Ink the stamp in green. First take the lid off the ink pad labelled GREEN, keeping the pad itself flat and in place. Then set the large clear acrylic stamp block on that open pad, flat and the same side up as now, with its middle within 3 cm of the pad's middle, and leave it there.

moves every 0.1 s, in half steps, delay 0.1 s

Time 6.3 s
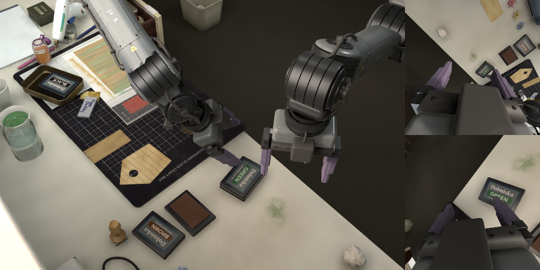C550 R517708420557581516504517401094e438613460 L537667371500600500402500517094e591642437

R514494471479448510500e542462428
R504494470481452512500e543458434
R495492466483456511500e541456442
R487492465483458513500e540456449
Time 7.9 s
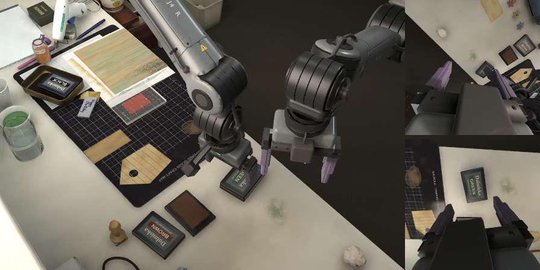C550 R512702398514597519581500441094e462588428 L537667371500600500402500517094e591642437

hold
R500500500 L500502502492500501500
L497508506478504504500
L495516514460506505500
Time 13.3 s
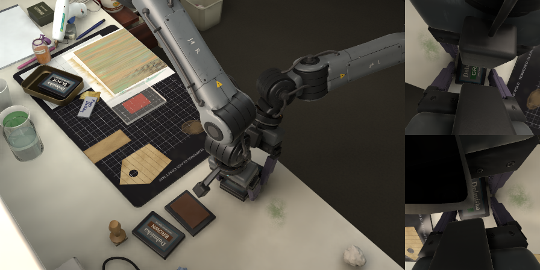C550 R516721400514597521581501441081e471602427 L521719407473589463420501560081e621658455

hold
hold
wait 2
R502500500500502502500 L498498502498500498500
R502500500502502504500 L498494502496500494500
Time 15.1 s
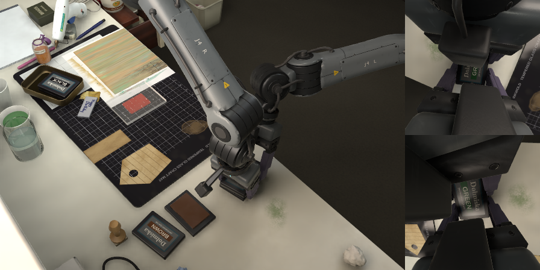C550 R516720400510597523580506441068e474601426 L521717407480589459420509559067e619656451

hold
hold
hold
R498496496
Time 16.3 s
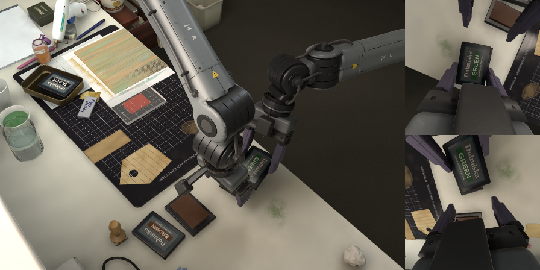C550 R509707390510597523567510426086e471593425 L528709405475589462417501556067e627658457

R497486506503570510460 L547524418500478500500
R501488512505568508460 L544532420500480500500
R503490518504568506500 L533538439500488500500
R506494520506568505460e466508521 L519538462
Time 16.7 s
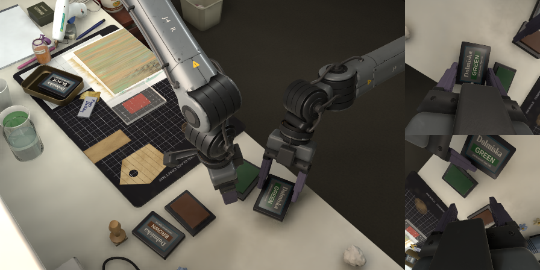C550 R508704391514597518520515403070e462595429 L538714388481589459410500543067e626658456

R508496519508568505468 L509530483498498500500
R509498517508568505500 L503520494498500500515
R510500519508568503500 L502510498500500500500
R510500519508568503500
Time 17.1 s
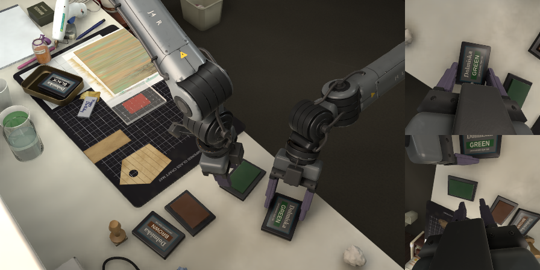C550 R510702395518597515475519405033e455598434 L540720382482589458409501541067e625658455

R511500517510570501500 L500504502
R513502517510570499500 L500500502
R513504515508568499500 L498482502
R513504513508564499500e482516526 L498466502e507494491
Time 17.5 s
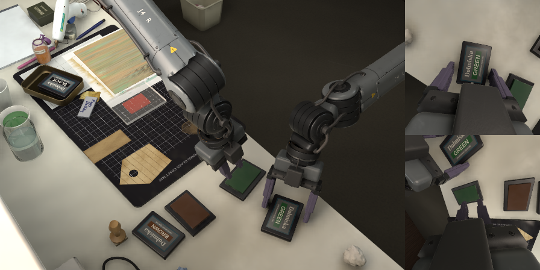C550 R512703399524597510426525437024e450604440 L541720382482589458409501541082e625658455

R511502507506540498500 L500474500e516488475
Le519484460
Le520482454
Le518478452
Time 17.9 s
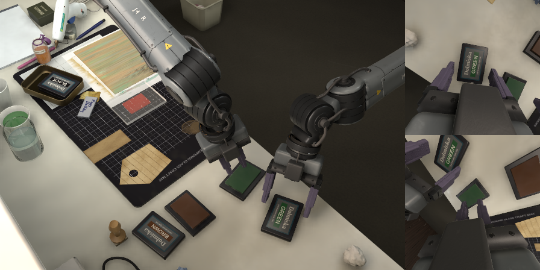C550 R514703401527596506411527464024e447606444 L540716383482589458409501541082e628656450

Le514476451
Le510472451
Le506470449
Le504466448
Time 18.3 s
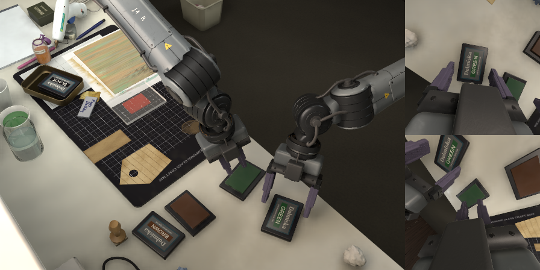C550 R514703401527596506411527463024e447606444 L540716383482589457409501541082e632651439

L500500500e500464448
Le496460448
Le494458446
Le490454447
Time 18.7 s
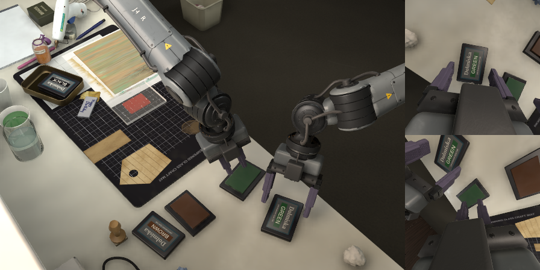C550 R514703401527596506411527463024e447606444 L540716383482589457409501541082e632642428

L498500500e484450449
Le480448451
R500500500500504500500 L500496502504500500460e480448455
R508504503502526500500 L509476511522496504460e498466472
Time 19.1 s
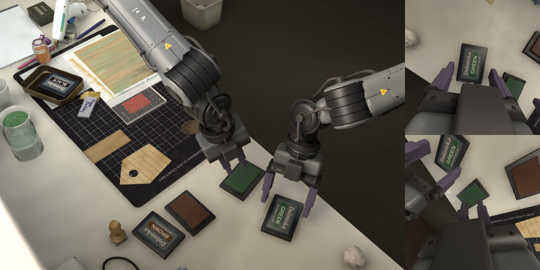C550 R514703401527596506411527463024e447606444 L540716383482589457409501541082e629632416

R515506507506552498500 L518452525543492509460e517484489
R517506507506558496500 L536448543555486512500e536494499
R514506501504552496500 L543458557559482515460
R514506499504542496500 L530480552551484516472
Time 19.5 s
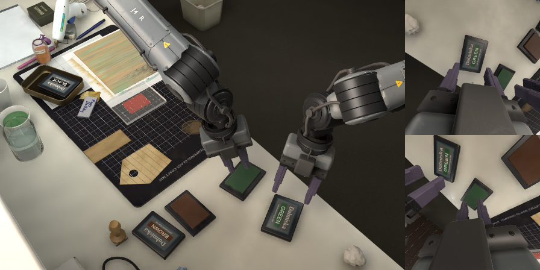C550 R517704402530596500405529493024e445609448 L544708388478596481407485533052e632626412

R510504499504532496500 L509496539537488513500
R502502500502518498500 L498502524521492508500
hold
hold
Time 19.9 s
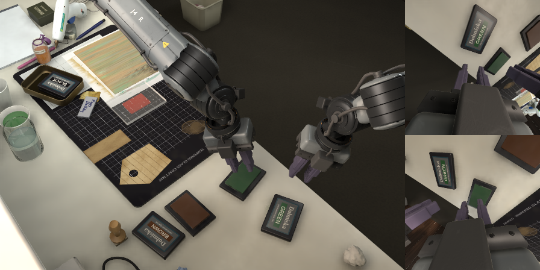C550 R519705401531595495407532517024e444612450 L548705397470595506406469518024e638628415

hold
hold
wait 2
B500499498
B499497490
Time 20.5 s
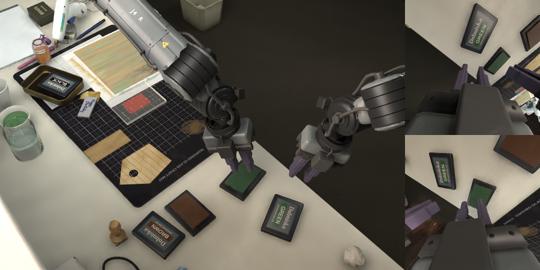C550 R519705401531595494407532517024e444613450 L548705397470595506406469517024e638628415

B498493478
B496489465
B495485454
B494482445
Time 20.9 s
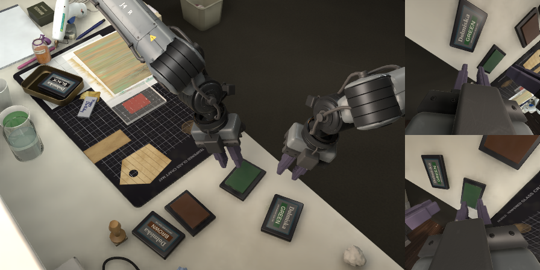C550 R513705404531595493408532521024e439612459 L542705398470595507407469521024e630628412

B493480437
B492479431
B492477426
B492476424
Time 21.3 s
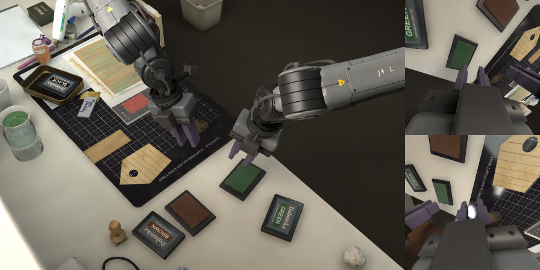C550 R485705422529595487414532540024e425612488 L513705410472595513414469540024e604628406

B492476424
B491477427
B492479431
R502500500 B493481437
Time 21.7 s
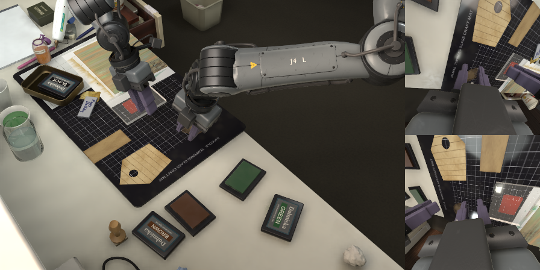C550 R459705448525595481425532558024e417612526 L483705430476595519425469559024e572628405

B494483444
B495485454
B496489465
B498493476
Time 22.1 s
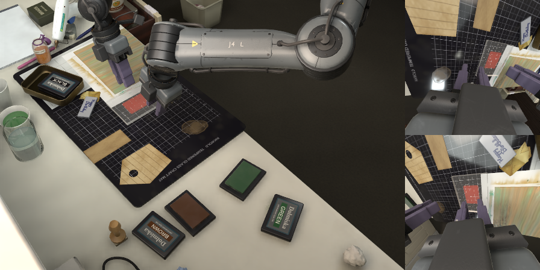C550 R445705472521595477437532570024e416612556 L465705450480595523436469571024e548628409

B499497488
hold
hold
hold
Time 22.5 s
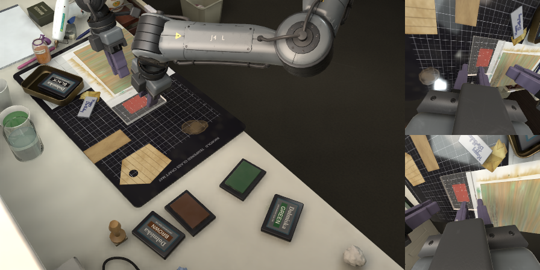C550 R442705478520595475440532573024e417612563 L461705455481595524440469574024e542628411

hold
hold
hold
R503526492 L491526507
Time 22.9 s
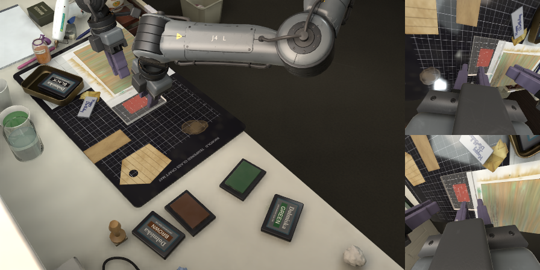C550 R442705478520595476440532573024e417612563 L461705455481595524440469573024e542628411

R507552483 L481550512
R509556485 L485554513
R507544487 L489544509
R505530492 L492530505
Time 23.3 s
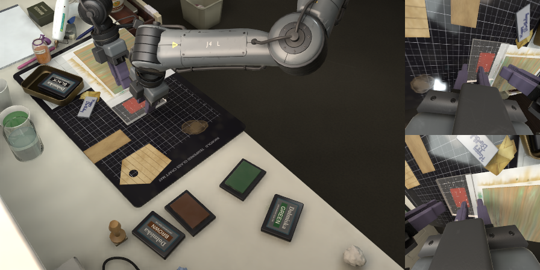C550 R443712476521595476440532573024e419617559 L459712457481595524440469573024e539631415

R502516496 L496518504
R505506494 L495508506
R509502491500500500489 L491502511500500500488
R506502496 L495500506
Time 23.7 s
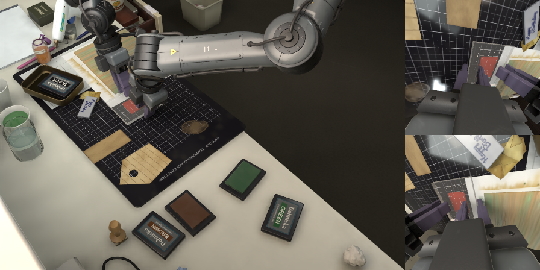C550 R444718474520595476440532573024e421619557 L458718458481595524440469574024e538633418

R502502498 L498500502
R502498498 L498496502
R502488496 L498486502
R507468491498500500500 L496468504500502502500
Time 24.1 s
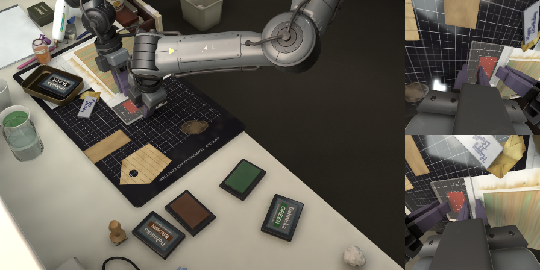C550 R444718474520595477440531574015e421620557 L457719458481595523439470574019e538633418

R505452492500500502500e488476497 L493452507498502500500
R505444492504500504500 L493446509496500496500
R505446492504500504500 L493448509496500494500
R505466490502500502500 L493466509498500498500
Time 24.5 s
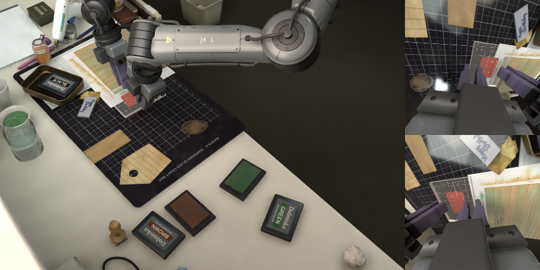C550 R444711474518596478439528574015e419615556 L458712458483596521439472574015e536630416

hold
R509496491
hold
hold
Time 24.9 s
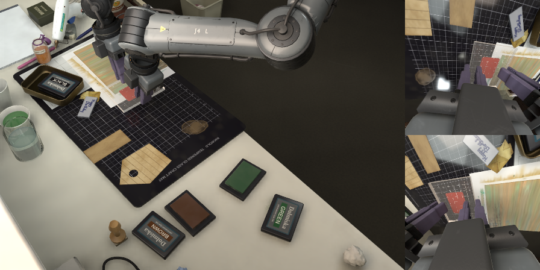C550 R444706474515597481439524575015e418613555 L458706458485597518438476575014e534629416

hold
B500502500
B498509500
B496520500
B495532499
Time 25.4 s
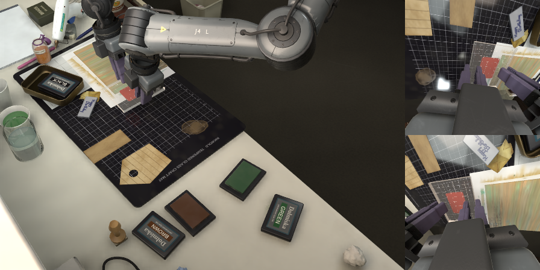C550 R444706474515597481439524575015e419613554 L458706457485597519438476575014e535629415

L498496504 B493542499
B492550499
B491556498
B490561498
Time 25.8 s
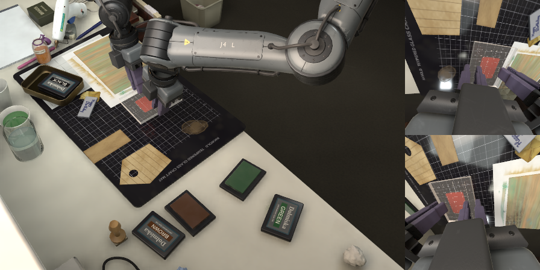C550 R458706463515597481439524576015e433613543 L472706446485597519439476575014e548628404

B489563498
B489564498
B490563498
B490559499
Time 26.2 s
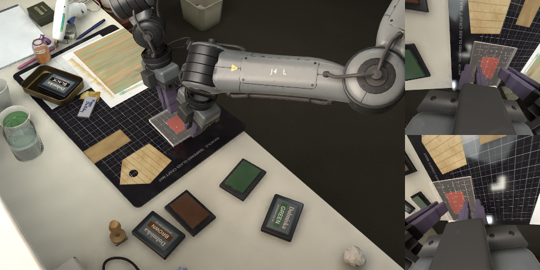C550 R479706445515597481440524576015e454613526 L493706428485597519439476576014e569628385

B491553499
B492546499
B494537499
B495527499
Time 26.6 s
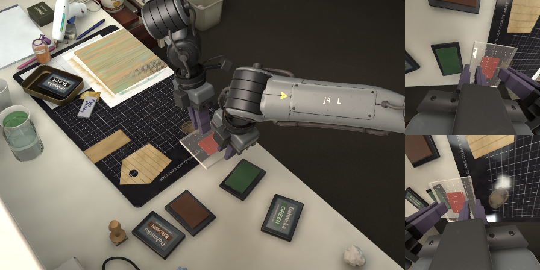C550 R497706429515597481440524576015e472613510 L511706412486597519439476576014e587628369

B497517499
hold
hold
hold
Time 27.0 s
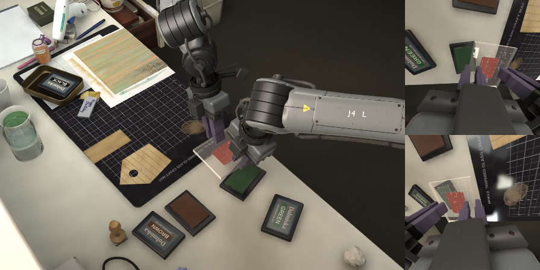C550 R504706423515597481440524576015e479613505 L517706406486597519440476576014e593628364

hold
hold
hold
hold
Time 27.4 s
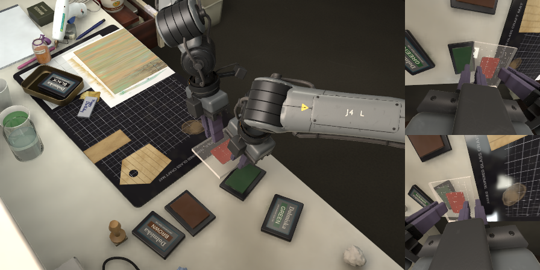C550 R503706424515597481440524576015e479613505 L517706407485597519440476576014e593628364

R516500475496490498500 L508498497502492502500
R525504460496482498500 L521502484502484502500
R534510447498478496500 L532510475502478502500
R536516445498474496500 L534518475502474504500
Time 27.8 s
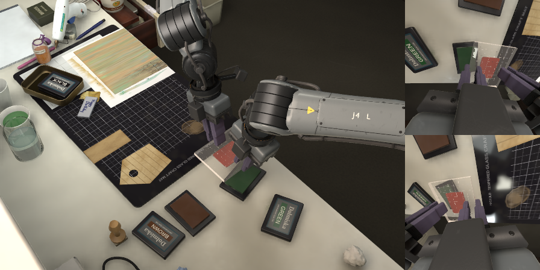C550 R505707421516597482435524572015e479614501 L519707405485597518435477572014e596629362

R532524451498476498500 L529524482502478504500
R525528464496484498500 L519526488502484502500
R516524477496492498500 L506524496
R511518487 L496518502
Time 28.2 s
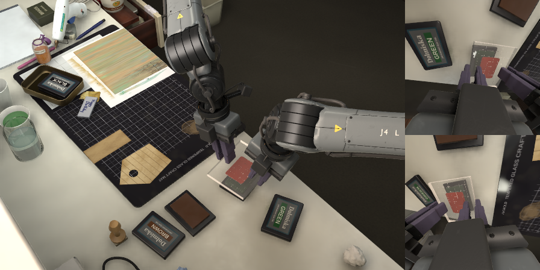C550 R510712412519597485425525561014e484616490 L527712399482597515424477561014e606632360

R509512489 L494512504
R509508491 L493508507
hold
hold
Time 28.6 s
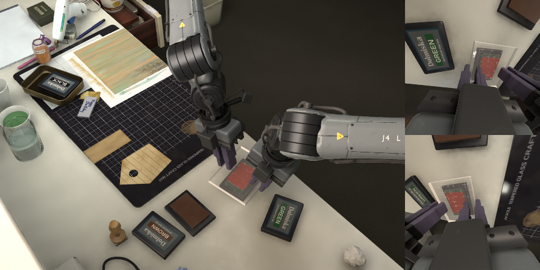C550 R510715411519597485424524560014e485618488 L527716398482597514424477560014e607633360

R506498496498500496509 L497500506502500504510
R502496498 L500496504
R496486502498500498500 L504486498
R489472507496502502526 L509472489500502504527
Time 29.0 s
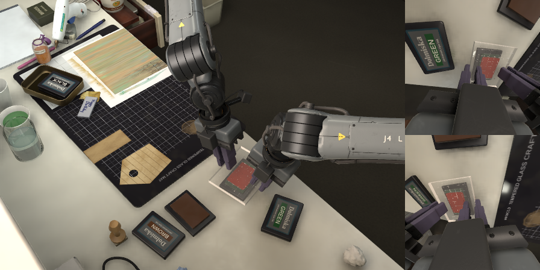C550 R510715411520597485424525560014e485618489 L528716398481597515424476560013e608633360

R475452518493508509500e472474546 L518452474493508509500
R468438531487514513539e465466567 L527438466487514513527
R463432539485516515500 L529432458485516517500
R465432539485514515500 L526432452485514517500
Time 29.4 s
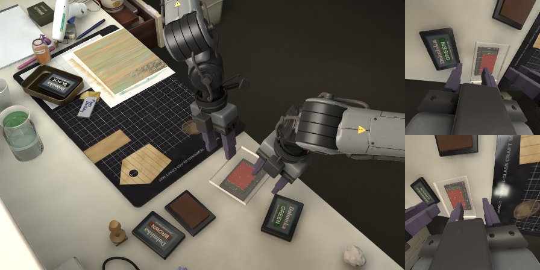C550 R506706415513597478426524563054e480613498 L531706393476596511429474566054e615629354

R473446534485514513500 L520446456487514513500
R482464526487512511500 L511464469489512511500
R491482515 L505482486493506507500
R498494504498502502500 L502494494
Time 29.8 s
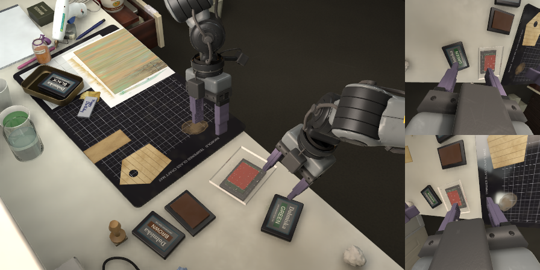C550 R500694422501595468430524567064e476608514 L536695385467594505438474574064e626623348

hold
hold
hold
hold
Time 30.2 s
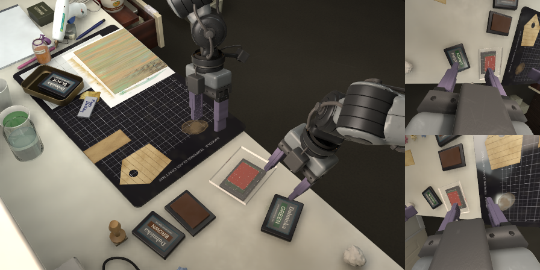C550 R499693423499594466431524568064e476608515 L536693384465594504440475576064e626622347

hold
hold
hold
hold
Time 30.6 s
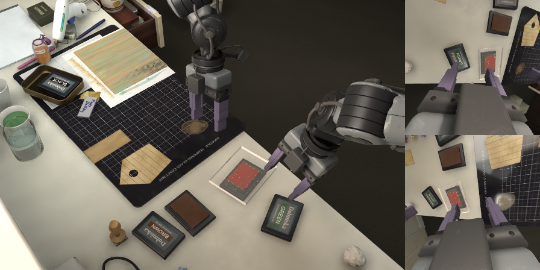C550 R499693423499594466431524568064e476608515 L536693384465594504440475576064e626623347

hold
hold
hold
hold
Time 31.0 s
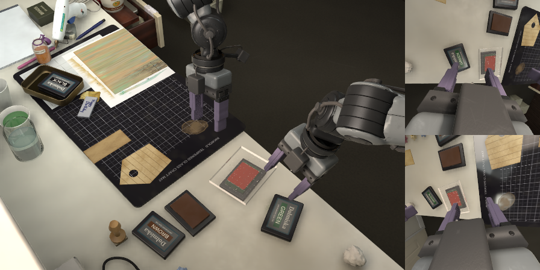C550 R499693423499594466431524568064e476608515 L536693384465594504440475576064e626623347

done
